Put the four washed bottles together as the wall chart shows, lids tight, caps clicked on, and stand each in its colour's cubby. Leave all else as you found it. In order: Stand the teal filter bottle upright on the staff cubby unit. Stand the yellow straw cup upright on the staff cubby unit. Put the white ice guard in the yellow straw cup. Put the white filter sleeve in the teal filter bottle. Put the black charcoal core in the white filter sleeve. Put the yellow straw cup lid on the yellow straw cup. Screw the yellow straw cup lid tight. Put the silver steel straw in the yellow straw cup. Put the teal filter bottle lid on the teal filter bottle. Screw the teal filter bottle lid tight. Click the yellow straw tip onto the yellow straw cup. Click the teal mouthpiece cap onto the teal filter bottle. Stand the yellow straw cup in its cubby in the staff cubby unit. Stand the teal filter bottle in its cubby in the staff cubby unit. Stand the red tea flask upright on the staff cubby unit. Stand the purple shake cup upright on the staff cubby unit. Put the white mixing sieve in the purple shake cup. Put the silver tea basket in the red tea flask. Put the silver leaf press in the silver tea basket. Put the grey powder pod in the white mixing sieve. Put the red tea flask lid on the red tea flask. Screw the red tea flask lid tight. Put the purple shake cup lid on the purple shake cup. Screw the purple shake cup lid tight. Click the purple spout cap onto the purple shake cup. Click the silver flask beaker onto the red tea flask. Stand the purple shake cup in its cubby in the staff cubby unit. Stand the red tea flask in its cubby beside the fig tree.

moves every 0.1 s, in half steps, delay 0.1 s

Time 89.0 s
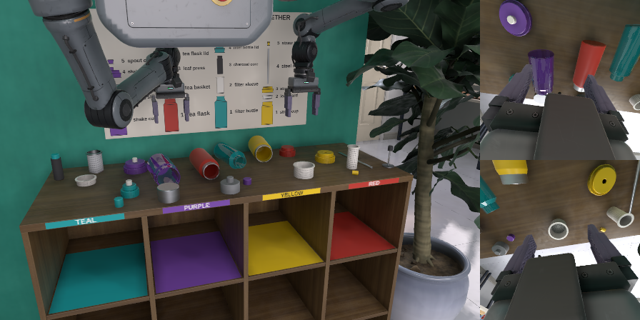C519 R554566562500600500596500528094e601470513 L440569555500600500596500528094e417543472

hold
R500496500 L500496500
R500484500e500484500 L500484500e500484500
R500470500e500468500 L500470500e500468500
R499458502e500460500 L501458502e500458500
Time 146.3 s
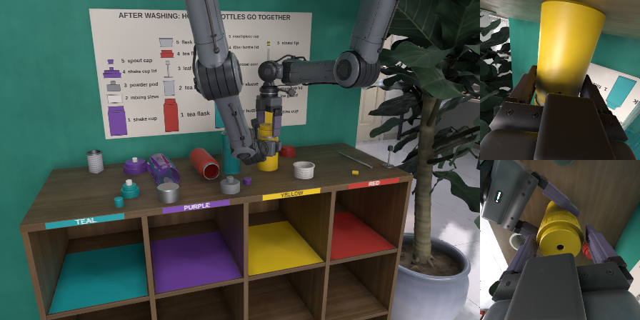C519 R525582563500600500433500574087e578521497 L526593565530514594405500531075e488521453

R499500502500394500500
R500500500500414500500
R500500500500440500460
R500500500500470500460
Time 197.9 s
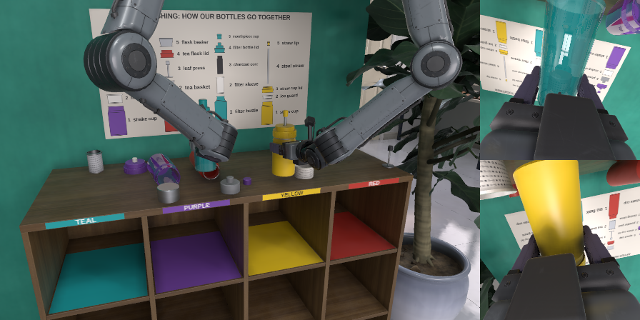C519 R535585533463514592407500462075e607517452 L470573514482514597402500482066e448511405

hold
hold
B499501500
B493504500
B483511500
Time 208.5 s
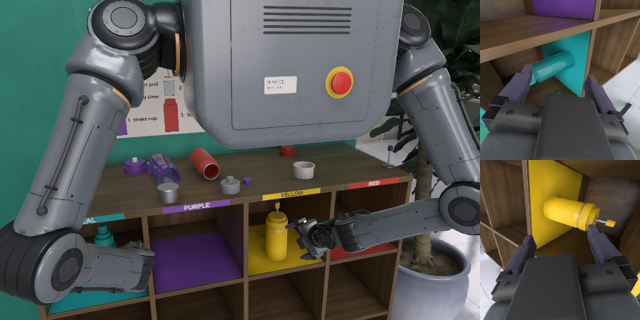C519 R544653498469562572470422555094e605573395 L424652462470565570511575435094e436570347

R503472503445560547500e455506477 L545474496490438431500
R502472499446566543500e440510477 L542474497489432435500
R504474495448570539500e429512480 L543474495488428440500
R505474489451572534500e416512483 L545472496484428446500
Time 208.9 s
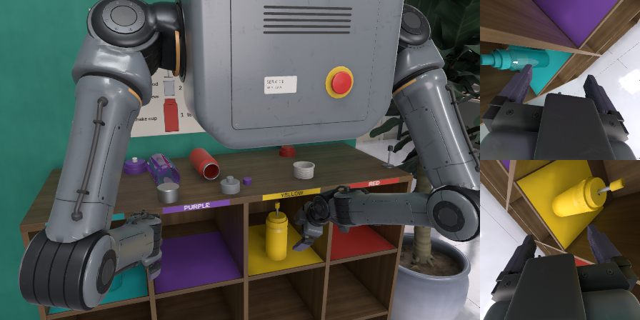C519 R545647498475580555529452583094e593575390 L434647461479583552574548454094e452573348

R505476481453576526500e407508484 L545472496483426450500
R503478476455572521500e417506493 L541474495481428455500
R499480473461564514500e455508506 L537476496481434464500
R496482476469556508500e506514524 L532480498483442472500
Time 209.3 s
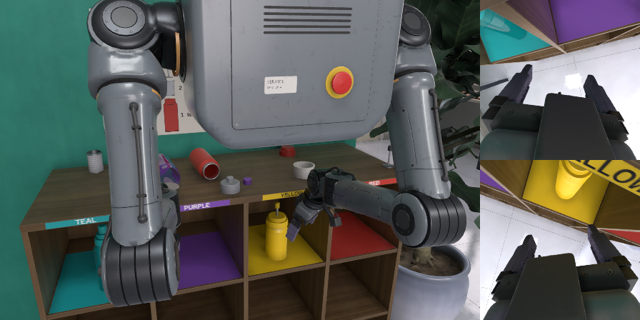C519 R546642494484592536577488563094e576577388 L443640460489594531599511500094e466578357

R492484475474548503500e554518546 L523486498486454482500
R492488477479538500500 L513492497491472489500
R493490481484530498500
R497494487488518497500 L502502499498498499500
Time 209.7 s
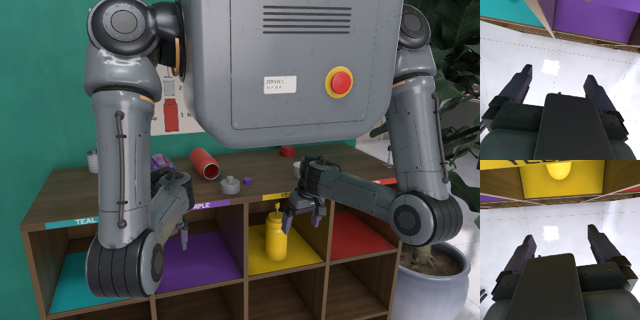C519 R544638489492597523594500534094e590580399 L448637459494598521596500528094e456581362

R502498494494506498500
R499502498498502499500
R498502499
hold
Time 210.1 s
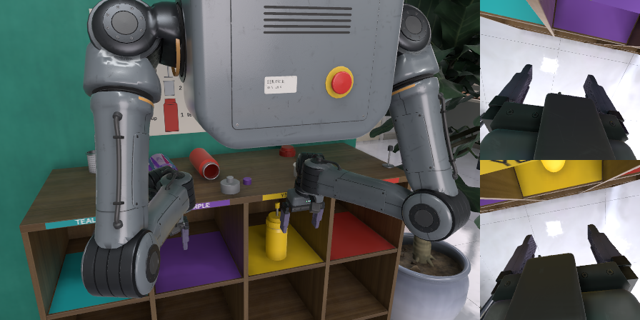C519 R544637487494598520596500528094e593581403 L448637459494598520596500529094e455581363

hold
hold
hold
L501500502
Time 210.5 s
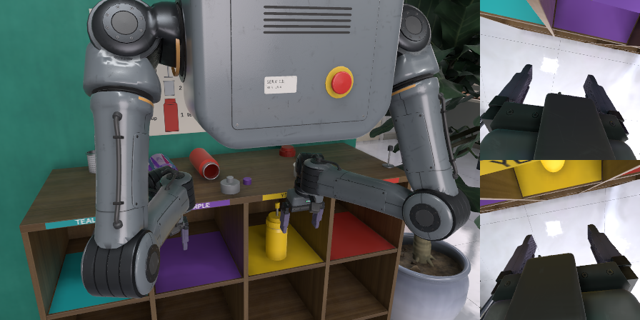C519 R544637488494598520596500528094e593581403 L448637459494598520596500529094e455581363

hold
hold
hold
R500498500 L500496500
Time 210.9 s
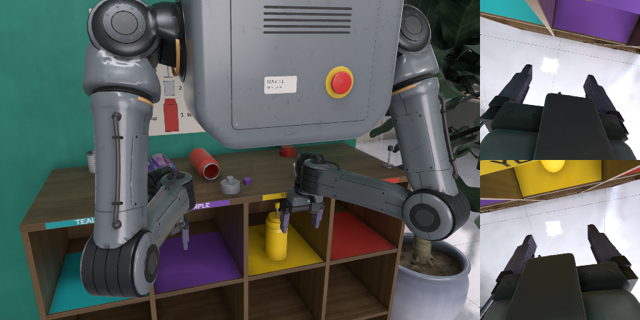C519 R544637488494598520596500528094e593581403 L448637459494598520596500529094e455581363

R500492500e497492497 L500490500e495492503
R500482500e495482496 L499482502e501482502
R500474500e497472497 L500474500e504472501
R500466500e499464498 L500466500e502464501
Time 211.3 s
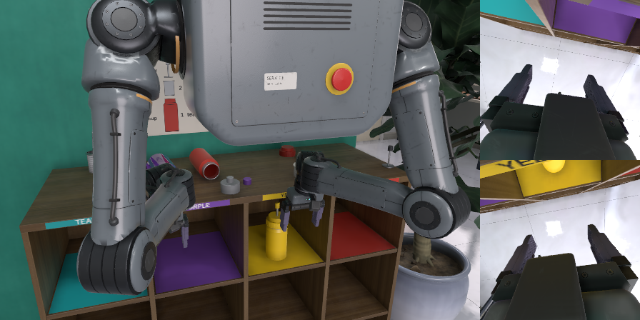C519 R544634488494598520596500528094e593577403 L448634460494598520596500529094e454578363

R500458500e502460501 L500458500e496460501
R498450499e510458507 L500450500e481460503
R498450499e514460510 L500450500e479460502
R500456500e505460504 L500456500e491460502
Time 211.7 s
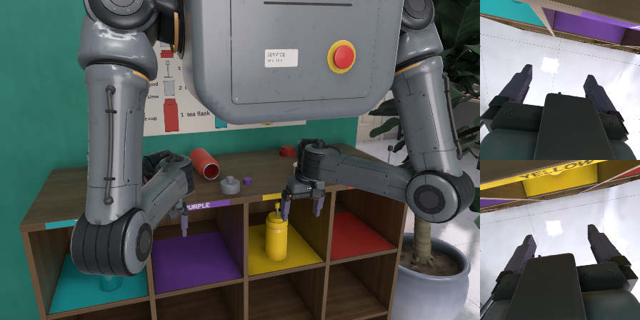C519 R544623488494598520596500528094e595568404 L448623460494598520596500529094e450569364

R500460500e498460499 L500462500e502460501
R500460500e498460499 L500462500e500460500
R499458502e500460500 L500460500e496460499
R500460500e499460498 L500460500e502460501
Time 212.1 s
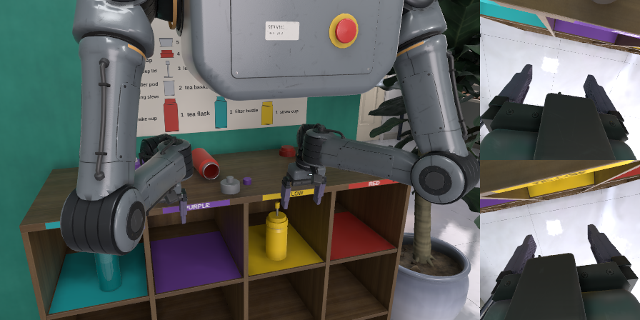C519 R544615488494598520596500528094e595559405 L448615460494598520596500529094e450560364

R500460500e498460499 L500460500e502460501
R500462500e497460497 L501462498e502460499
R500462500e497460497 L500462500e504460499
R500460500e500460500 L500460500e500460500
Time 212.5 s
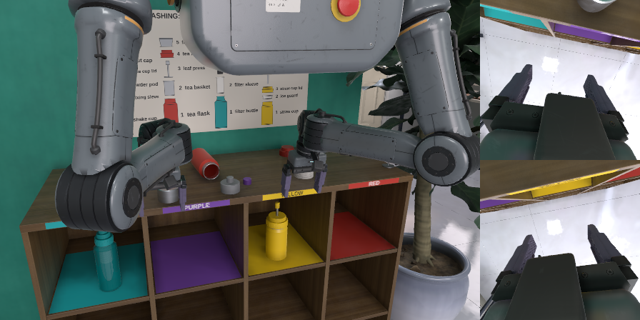C519 R544606488494598520596500528094e595550404 L448606460494598520596500529094e451551363

R500458500e503460503 L500458500e494460500
R500460500e500460500 L500460500e498460501
R500460500e499460498 L500460500e500460500
R500462500e497460497 L500462500e504460499
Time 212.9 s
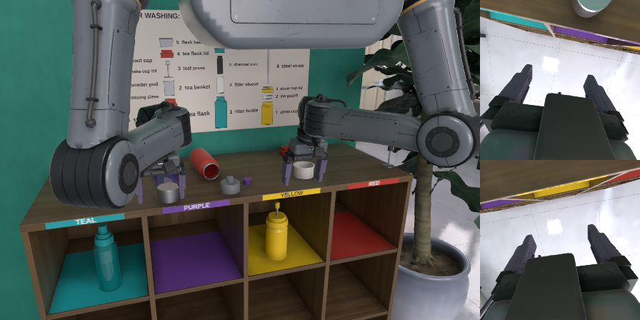C519 R544597488494598520596500528094e595541404 L448597460494598520596500529094e450542364

R500462500e499460498 L500462500e504460501
R500462500e499460498 L500462500e502460501
R500458500e500460500 L500460500e498460501
R500458500e500460500 L500458500e498460499
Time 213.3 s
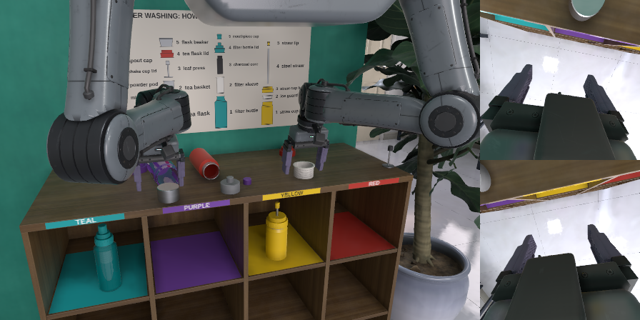C519 R544588488494598520596500528094e595532404 L448588460494598520596500529094e450533364

R500460500e498460499 L500460500e502460499
R500460500e500460500 L500460500e500460500
R500462500e498460499 L500462500e502460501
R500464500e493460496 L500464500e508460500
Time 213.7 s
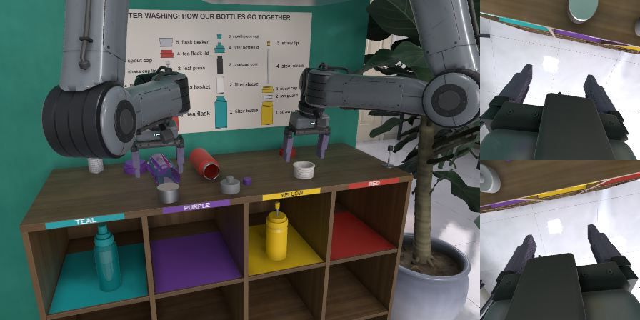C519 R544579488494598520596500528094e595523404 L448579460494598520596500529094e451524364

R500470500e484460489 L501472498e523460498
R500480500e486468490 L500480500e521468498
R500490500e495484495 L500488500e506484500
hold
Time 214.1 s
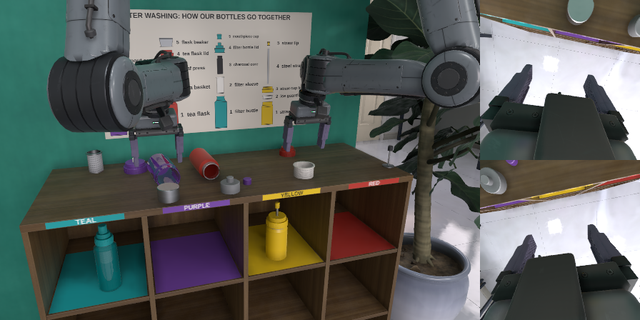C519 R544574488494598520596500528094e593517403 L448574460494598520596500529094e455517363

hold
hold
R500498500
hold
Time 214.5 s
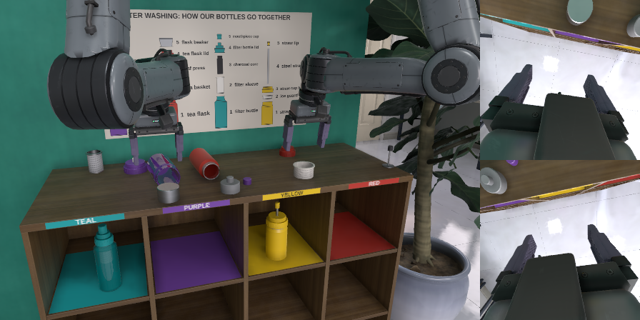C519 R544574488494598520596500528094e593517403 L448573459494598520596500529094e455518363

B503499500
B512498500
B525496500
B537494500
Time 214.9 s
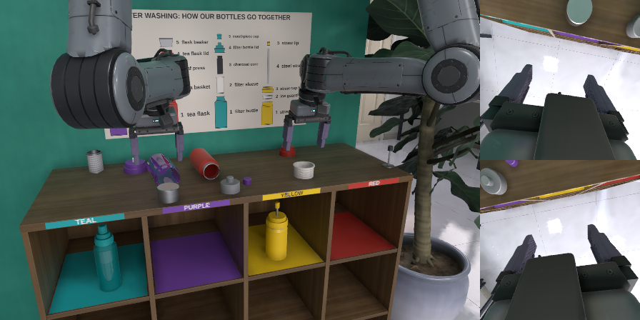C519 R544574491494598520596500528094e593517408 L448574462494598520596500529094e454518368

B548493500
B555492500
B559491499
B559490499
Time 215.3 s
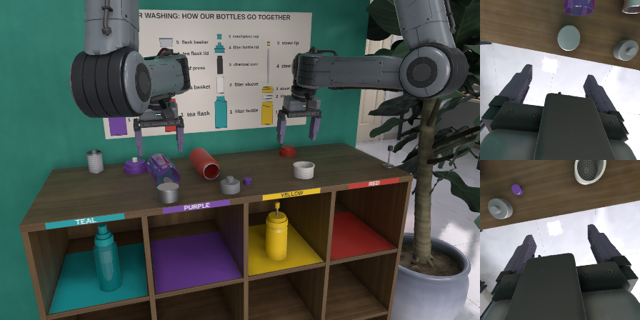C519 R540573513494598520596500528094e589517432 L445573485494598520596500529094e451518392

B555491500
B549493500
B540494500
B528495500
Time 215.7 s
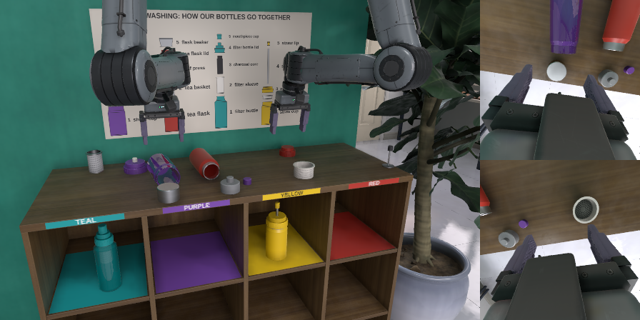C519 R537573537494598520596500528094e587517454 L442573509494598520596500528094e448518414

B514498500
hold
hold
hold
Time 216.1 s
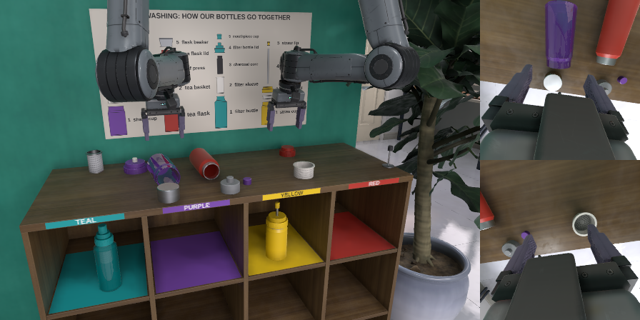C519 R537574542494598520596500528094e586517458 L441573514494598520596500528094e447518418

hold
hold
hold
R467496499 L499542512502498507500
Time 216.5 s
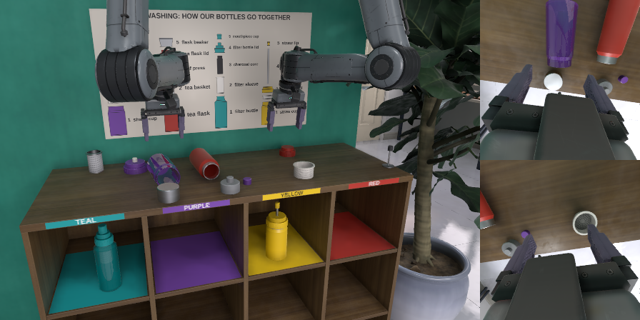C519 R537573542494598520596500528094e586517457 L441573514494598520596500528094e447518418

R432494498498498499491 L496584522504494509500
R413496501496496499500 L498592522507486504500
R393504497496496499500 L496578513507478496500
R383516496496496499500 L497546503505484495500
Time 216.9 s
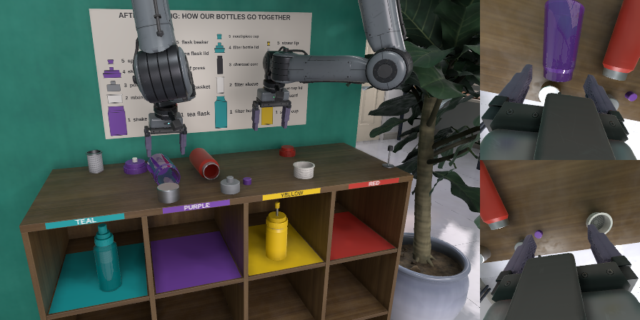C519 R518573541495598518595499530094e590520481 L440591518489597523592501538094e468517423

R384526499496496499500 L500514500
R383534494496496501500
R387542496496494501500
R393550497
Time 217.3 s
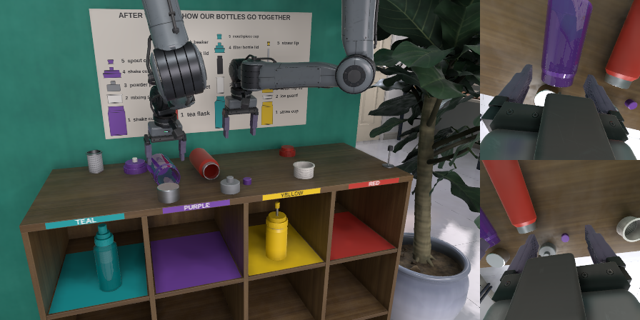C519 R493581541495599515594499533085e570523489 L440593518489597524592500540094e470516423

R397558496498496501500
R412558496498496501500
R428550497
R461528499500498500500
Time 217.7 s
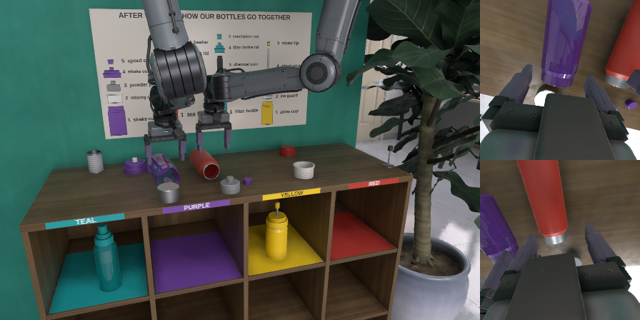C519 R473593540495599513594500535085e548522487 L440593518489597524592500540094e470516423

hold
R502502501
hold
hold
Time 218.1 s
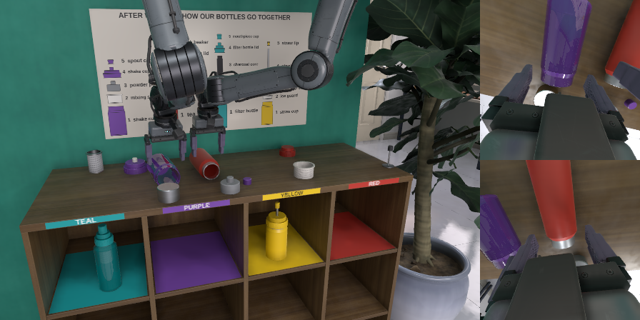C519 R472595540495599513593500536085e547521487 L440593518489597524592500540094e470516423

hold
hold
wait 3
Re514502510
Re524504519
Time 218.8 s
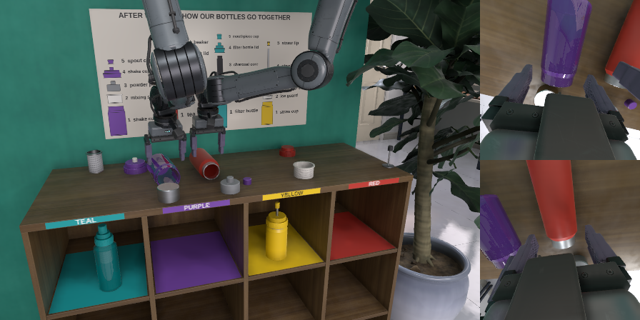C519 R471595540495599513593500536085e548522488 L440593518489597524592500540094e470516423

Re523504521
Re520502518
R499502504e512500516 L501500498
R496510515e496498513
